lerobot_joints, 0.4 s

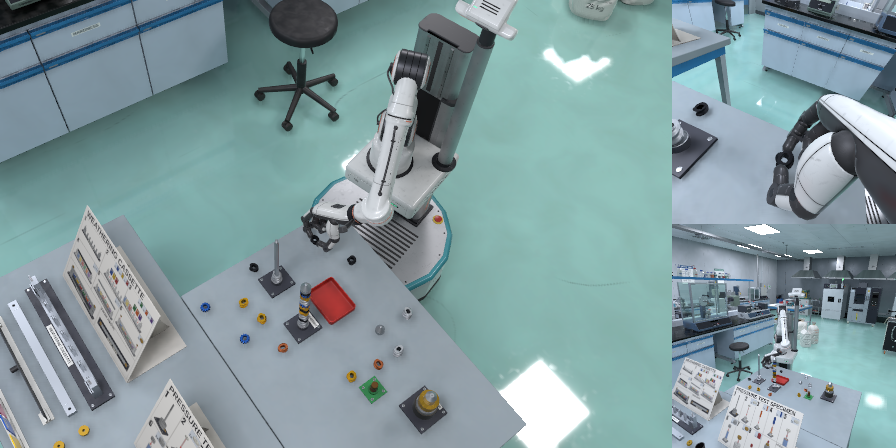R joints -24 9 130 -70 70 147, 509 8 31, 38 -7 -92, -18 -98 0, 11, tips 25 42 154, 25 88 156, 9 61 94, -14 58 84, -30 58 76. Torso joints 374. Base. Camera 1403 615 1805, -47 -28 -84, -61 79 8
{"j1.pos": -24.1, "j2.pos": 8.5, "j3.pos": 130.4, "j4.pos": -70.0, "j5.pos": 70.5, "j6.pos": 146.7, "grip.pos": 8, "thumb_x.pos": 24.5, "thumb_y.pos": 42.3, "thumb_z.pos": 154.3, "index_x.pos": 24.9, "index_y.pos": 87.8, "index_z.pos": 156.2, "middle_x.pos": 9.4, "middle_y.pos": 61.4, "middle_z.pos": 93.7, "ring_x.pos": -14.0, "ring_y.pos": 58.1, "ring_z.pos": 83.6, "little_x.pos": -30.3, "little_y.pos": 57.7, "little_z.pos": 75.7, "t1.pos": 373.8, "forward.pos": 0.0, "left.pos": 0.0, "turn_left.pos": 0.0}

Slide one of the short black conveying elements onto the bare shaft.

{"j1.pos": -21.0, "j2.pos": 2.7, "j3.pos": 122.6, "j4.pos": -69.5, "j5.pos": 76.2, "j6.pos": 129.0, "grip.pos": 0, "thumb_x.pos": 24.8, "thumb_y.pos": 49.8, "thumb_z.pos": 151.5, "index_x.pos": 26.0, "index_y.pos": 79.9, "index_z.pos": 152.9, "middle_x.pos": 9.4, "middle_y.pos": 63.1, "middle_z.pos": 90.1, "ring_x.pos": -14.3, "ring_y.pos": 60.4, "ring_z.pos": 79.8, "little_x.pos": -30.4, "little_y.pos": 58.9, "little_z.pos": 72.7, "t1.pos": 373.8, "forward.pos": 0.0, "left.pos": 0.0, "turn_left.pos": 0.0}
